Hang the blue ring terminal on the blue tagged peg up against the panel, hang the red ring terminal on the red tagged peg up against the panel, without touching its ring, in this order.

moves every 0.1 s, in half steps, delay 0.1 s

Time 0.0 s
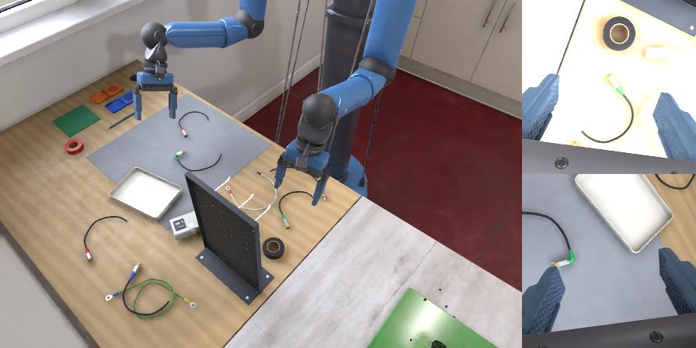C549 R417692471490586449418464456094e488657544 L519695398480595476413495550094e577658475

hold
B500499502
B499498509
B497496518
B495493527
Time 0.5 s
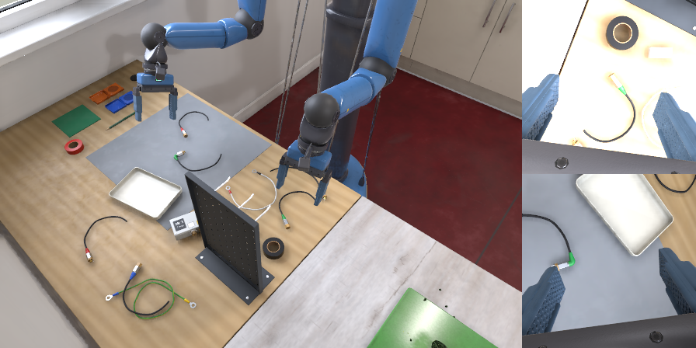C549 R419692468491586449419464453094e488657544 L522695398481595475412495547094e578658476

B494490535
B493488543
B492487551
B491485557
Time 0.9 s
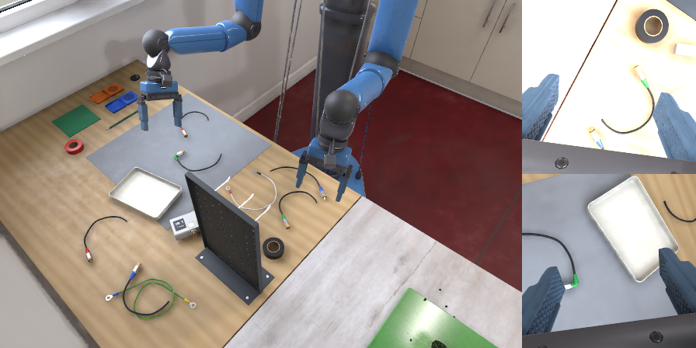C549 R426692457498586448426464444094e485657540 L538695401484595473407495536094e583658485

B490483563
B489482569
B489481574
B489479576
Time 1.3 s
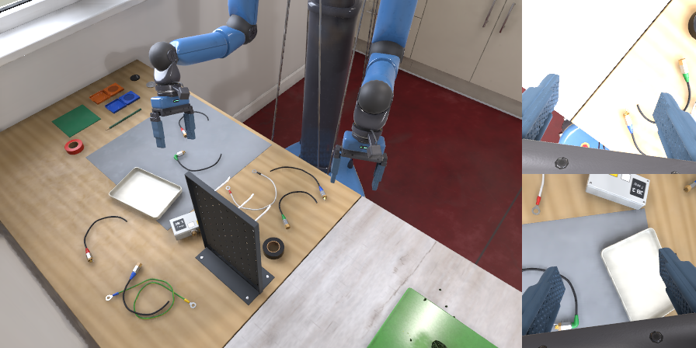C549 R442692440508586449439464429094e482657534 L562695409490595470401495516094e589658501

B488478579
B488478581
B488479581
B488479580
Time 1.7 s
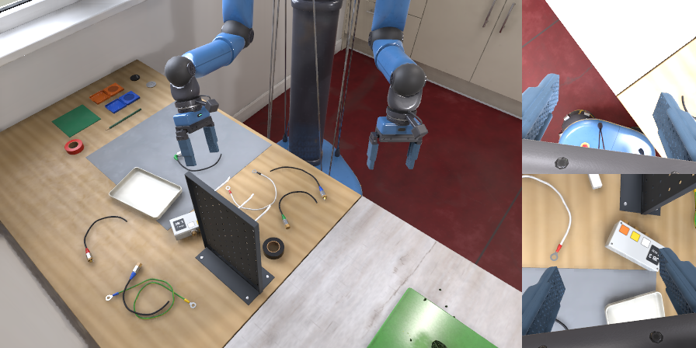C549 R463692425520586453458464417094e479657526 L587694424498595469401495491094e591658520

B488479579
B488479576
B489481573
B490482568
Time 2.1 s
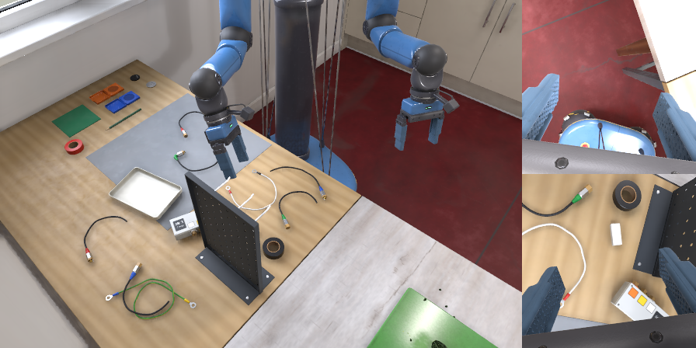C549 R487692417531586459479464409094e479657519 L608695444505595469405495468094e590658538

B490483563
B491485557
B492487550
B493489543
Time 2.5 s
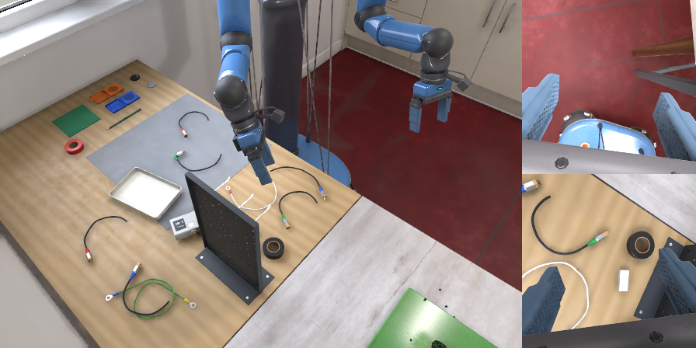C549 R505692414538586465495464407094e480657513 L620694462511595470412495452094e585658552

B494491535
B496494526
B497496517
B499498508
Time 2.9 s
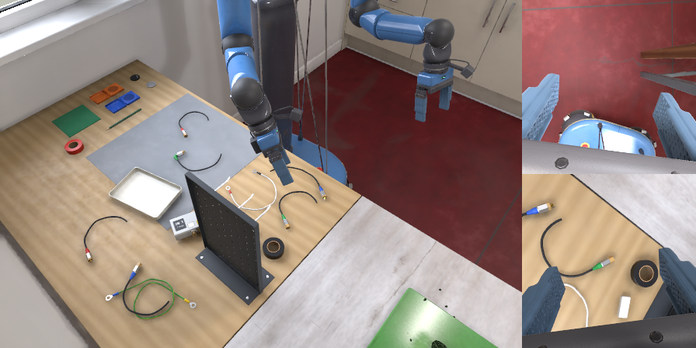C549 R515692414541586468503464407094e481657510 L625694472513595471417495445094e582658558

B503494507
B511483516
B520470528
B526462536
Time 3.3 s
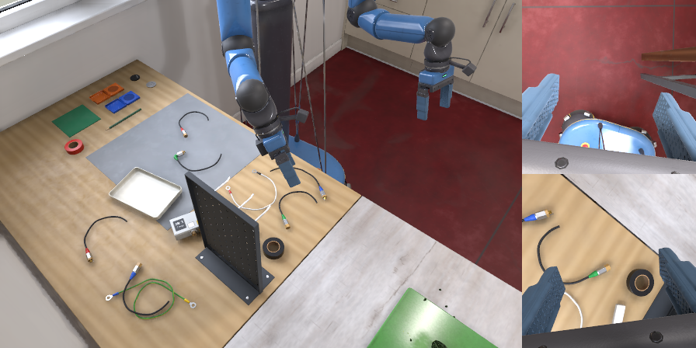C549 R519691408542586469508463407094e479657501 L626694472514595471420494441094e578658554

B527461538
B524465534
B517476524
B507490511
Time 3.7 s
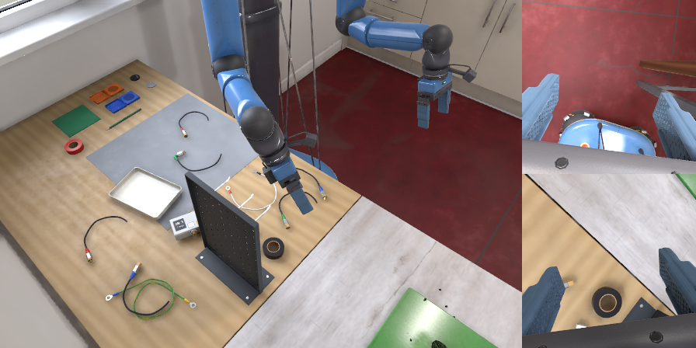C549 R523693390545586475517465408094e476657482 L623695464518595475426496433094e570658544

hold
hold
hold
hold
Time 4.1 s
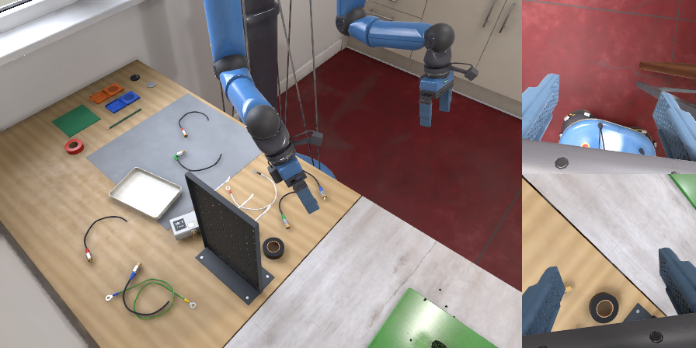C549 R525691393545586474517463409094e476657482 L625694467517595473426494433094e570658545

hold
hold
hold
hold
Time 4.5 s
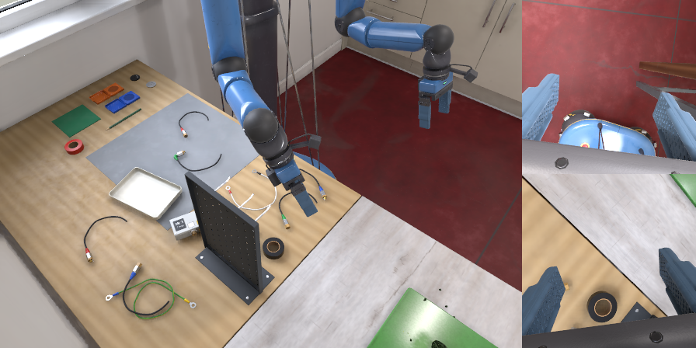C549 R524692391545586475517464408094e476657482 L624695465517595474426495433094e569658544

hold
R476492514496498508460
R448486523491496518460
R426468523486494529460
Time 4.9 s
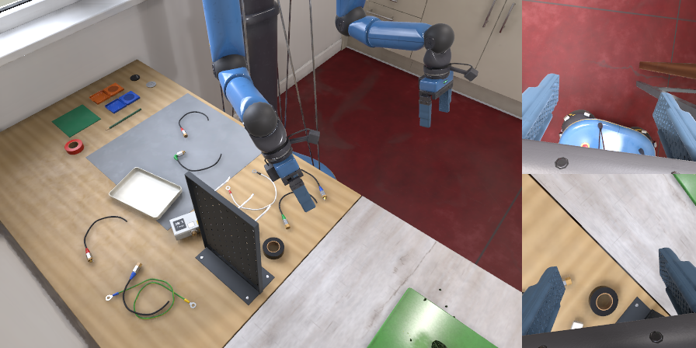C549 R519690394540587472521462410094e475658486 L625695466517595474426495433094e570658544

R413450522481492539500
R407438519480488545500
R405434516481482547460
R403438517482474548465
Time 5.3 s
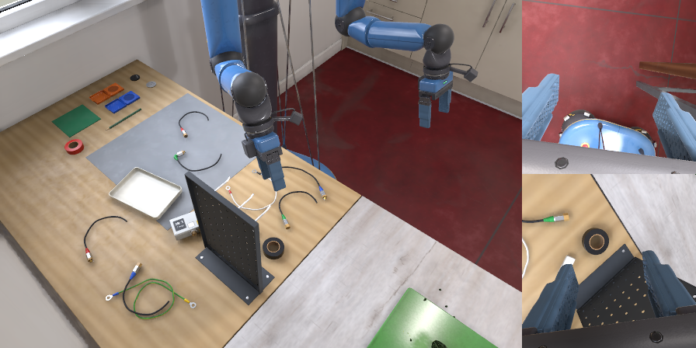C549 R499678398515591461542458419050e473658491 L625695466517595474426495433094e570658544

R401444518486468550500
R395452520490462550500
R394460521495458549500
R390470518501452548500
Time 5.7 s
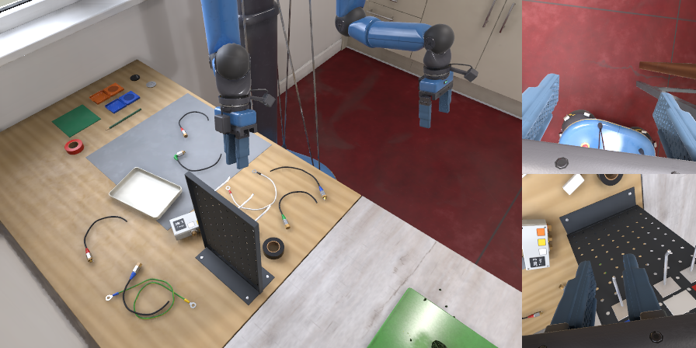C549 R477667402495589454575473439030e472659496 L625695466517595474426495433094e570658544

R388480512506448544500
R388492498511448538500
R391502484515448533500
R397512468518454524500
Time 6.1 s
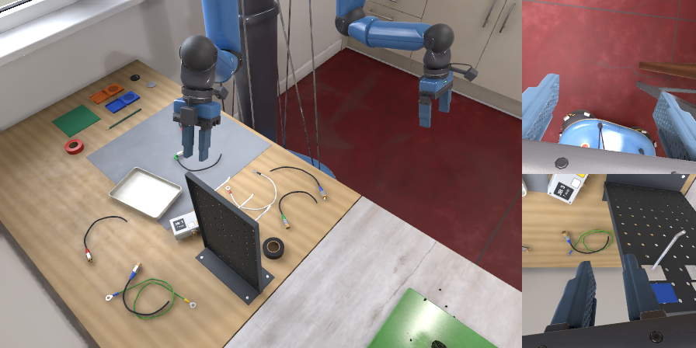C549 R453665402488589456596500473030e472659493 L625695466517595474426495433094e570658544

R402520455520462516500
R409524443517474508500
R414524437514486500500
R418520432511502495500
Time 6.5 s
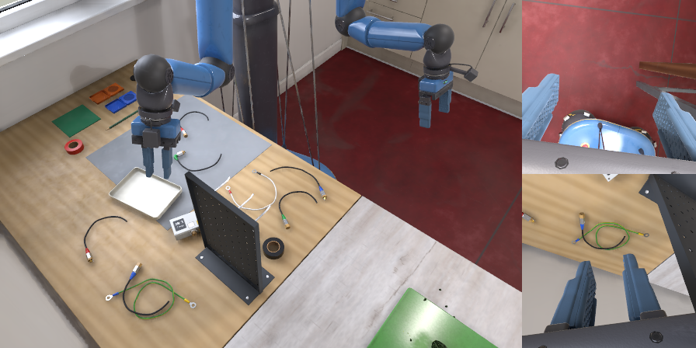C549 R434670391491593466600508494030e464656475 L625695466517595474426495433094e570658544

R422518430507516493500
R426516429503530491500
R433512429499538491500
R451506437498532494500
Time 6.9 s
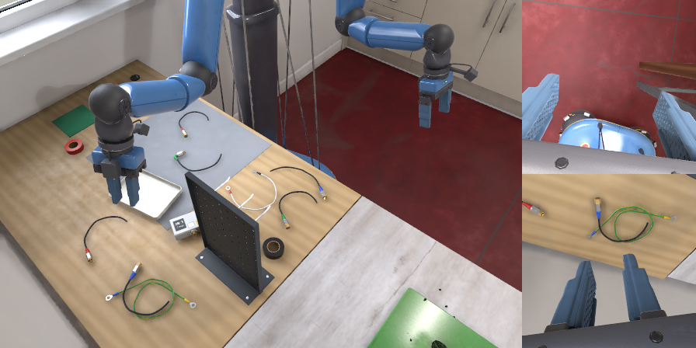C549 R418674375491595471597502476030e455649459 L624695466517595474426495433094e569658544

R472502451498522497500
R488500472497512499500
hold
hold
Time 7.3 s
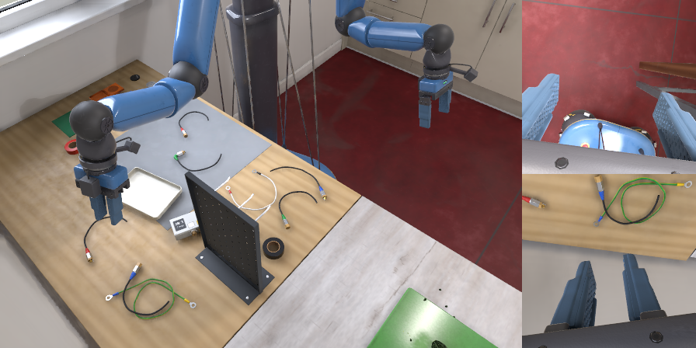C549 R414674369490595471594500466030e452646454 L624695466517595474426495433094e569658544

R500498500500500500500
hold
hold
R500506500 L500504500
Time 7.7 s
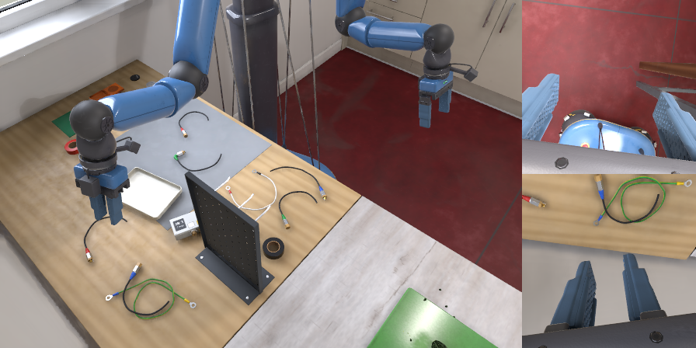C549 R414674368490595471594500466030e452646453 L624695466517595474426495433094e570658544

R501516502e500516500 L500514500e500516500
R501526502e500530500 L500526500e500530500
R500534500e500538500 L500536500e500540500
R499542498e500540500 L500542500e500540500
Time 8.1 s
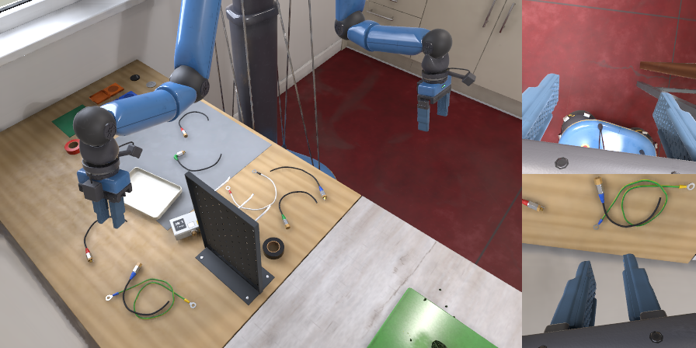C549 R414680369490595471594500466030e452651454 L625700466517595474426495433094e569663544

R500552500e502544503 L500552500e499542503
R500550500e502542503 L500550500e498542501
R500544500e501542502 L499544503e498542501
R500538500e500542500 L499538503e500542500
